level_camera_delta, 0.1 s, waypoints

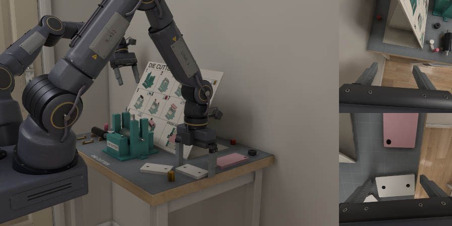R 76 408 1039, 0 100 0, 71 0 -70, 110. L -170 248 1616, 29 91 -31, -73 0 -68, 79. Base. Camera 422, 0 23 97, 100 -1 0

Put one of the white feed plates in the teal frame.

R500499500500501500460 L500500500500500501500 B500501500
